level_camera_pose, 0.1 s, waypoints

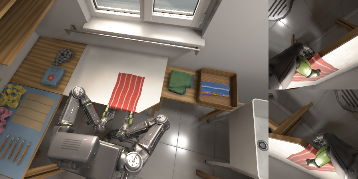R -92 1086 242, 24 4 97, -1 100 -4, 60, tips 15 9 124, 21 84 126, 4 84 125, -13 85 121, -27 87 109. L -285 1083 295, 25 5 97, 0 -100 5, 60, tips 15 -10 125, 21 -84 126, 4 -85 125, -12 -85 121, -28 -87 109. Base. Camera 1887, -6 92 39, 100 7 0
R477771310524504597499600496060t500500500i500500500m500500500r500500500l500500500 L429771324525505597500400505060t500500500i500500500m500500500r500500500l500500500 B500500500

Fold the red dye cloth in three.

R477771311524505597499600495058t500503500i500497500m500497500r500497500l500497500 L429771324525506597501400506059t500498500i500502500m500503500r500503500l500503500
